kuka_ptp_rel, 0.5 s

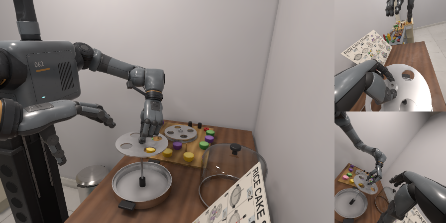R joints -7 46 35 130 109 -80 -34, 436 -291 331, 25 44 -86, 44 75 50, 96, tips 17 -13 122, 29 106 123, 6 107 125, -18 107 121. L joints 53 46 -53 117 75 -64 20, 482 -40 210, -26 -10 -96, -53 85 5, 8, tips 16 -30 123, 25 -63 125, 6 -45 64, -14 -43 56. Torso joints 762. Base. Camera 706 -626 544, -22 91 -35, 97 24 1

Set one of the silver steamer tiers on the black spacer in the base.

R: PTP_REL {A1 0.02, A2 -0.03, A3 0.04, A4 -0.25, A5 0.09, A6 -0.11, A7 -0.19}
L: PTP_REL {A1 -0.34, A2 -1.39, A3 -1.25, A4 -1.16, A5 -0.97, A6 0.71, A7 -0.75}
L: GRIP(0.0)
